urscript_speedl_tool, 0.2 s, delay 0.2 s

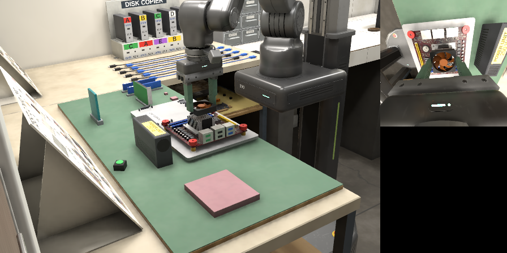R 8 367 965, 0 100 0, -87 0 -50, 59. Base. Camera 483, -2 41 91, 100 6 0

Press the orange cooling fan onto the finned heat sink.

speedl(in_tool([0.002, -0.001, 0.002, 0.00, 0.00, 0.00]), a=5)
rq_move(142)
set_base([0.000, 0.000, 0.00])
